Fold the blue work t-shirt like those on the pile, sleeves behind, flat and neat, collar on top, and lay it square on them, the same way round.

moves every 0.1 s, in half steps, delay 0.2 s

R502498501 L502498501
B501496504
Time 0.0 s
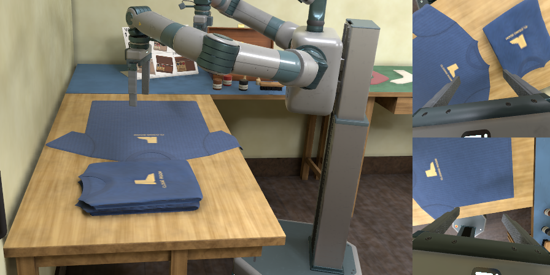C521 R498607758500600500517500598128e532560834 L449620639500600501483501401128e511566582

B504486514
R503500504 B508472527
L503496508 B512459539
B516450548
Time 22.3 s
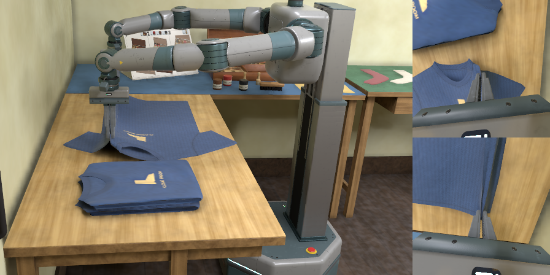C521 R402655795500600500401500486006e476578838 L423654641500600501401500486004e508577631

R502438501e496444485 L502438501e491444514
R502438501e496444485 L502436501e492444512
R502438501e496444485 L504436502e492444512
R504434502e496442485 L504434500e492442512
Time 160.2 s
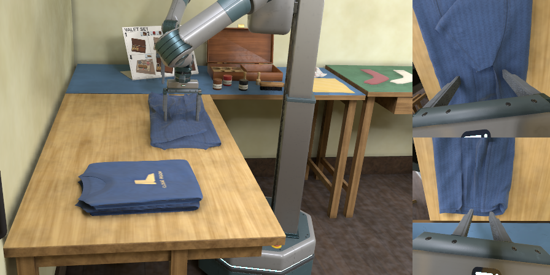C521 R462656826500600500400500500047e485543893 L482674741500600500401500486126e476579661

R497500492500498500497
R491500482500498500494
R483500470500494500500
R475500460500492500494
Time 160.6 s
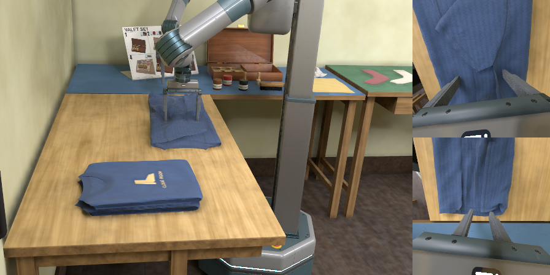C521 R462657825500600500400500500044e485543893 L482674741500600500401500486126e476579661

R465504448500488500500
R458508439500486500492
R453514436500484500500
R451524440500484500500
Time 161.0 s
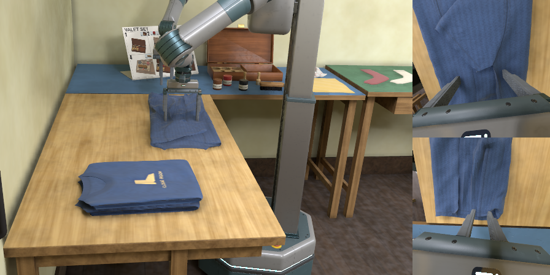C521 R458657820500600500400500496035e481544888 L482674741500600500401500486126e476579661

R456540453499488502500e472528436
R465556466
R480562482
R490562493
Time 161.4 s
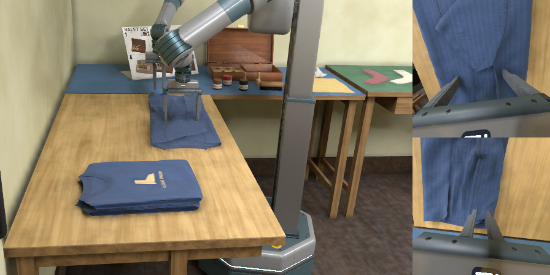C521 R450661810501600500401501487027e475547877 L482674741500600500401500486126e476579661

R497552501
R499540502
R501524503
R501510503502500501497
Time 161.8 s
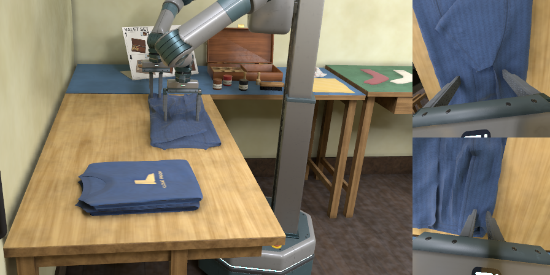C521 R448671808500600500401500486027e475553872 L482674741500600500401500486126e476579661

R502504501500500500509
R502502501
R502502501500500500500
hold
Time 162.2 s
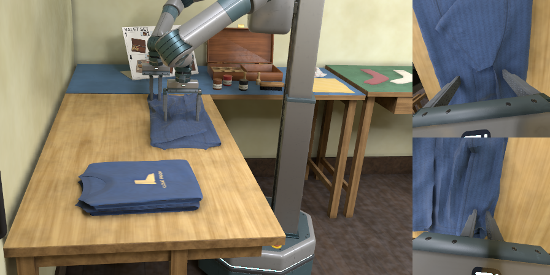C521 R447673808500600500401500486026e475555871 L482674741500600500401500486126e476579661

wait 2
R502502505
R500502509
R499502517
R498502523
R497502530
